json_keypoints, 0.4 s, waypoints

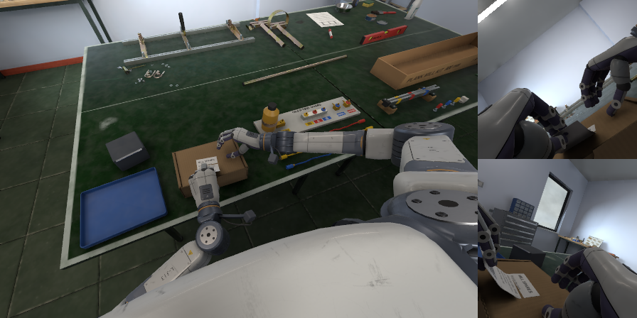R 528 -140 870, 21 67 -71, 63 46 62, 32, tips 15 24 125, 21 71 125, 4 72 126, -12 72 122, -27 74 109. L 451 -56 887, 76 -11 -64, -63 9 -77, 0, tips 15 -40 124, 23 -51 126, 6 -52 125, -9 -40 59, -21 -39 54. Base. Camera 116 -27 1424, 53 -22 -82, -38 -93 0
{"right": {"points": [502.5, -219.7, 956.1, 511.6, -151.7, 854.3, 544.7, -127.6, 886.7], "thumb": [15.4, 24.3, 124.5], "index": [20.9, 71.4, 125.0], "middle": [4.0, 71.7, 125.5], "ring": [-12.3, 71.7, 121.9], "little": [-27.2, 74.3, 109.5]}, "left": {"points": [359.6, -43.1, 963.8, 444.4, -55.5, 879.2, 457.1, -57.3, 894.6], "thumb": [15.2, -40.5, 124.0], "index": [23.3, -51.5, 125.6], "middle": [6.0, -52.1, 124.8], "ring": [-9.4, -40.4, 59.2], "little": [-21.1, -39.4, 53.7]}, "base": [0.0, 0.0, 0.000]}

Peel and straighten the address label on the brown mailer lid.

{"right": {"points": [502.2, -219.7, 951.8, 506.7, -155.2, 845.5, 548.8, -124.6, 886.4], "thumb": [12.4, 10.3, 125.0], "index": [20.9, 71.5, 125.0], "middle": [3.8, 71.3, 125.8], "ring": [-12.4, 71.6, 121.9], "little": [-27.2, 74.2, 109.5]}, "left": {"points": [371.4, -45.0, 985.9, 456.1, -57.3, 901.2, 468.8, -59.1, 916.5], "thumb": [15.9, -50.9, 120.4], "index": [22.4, -46.4, 123.0], "middle": [5.6, -47.4, 122.6], "ring": [-10.3, -41.7, 56.5], "little": [-21.1, -40.4, 52.4]}}
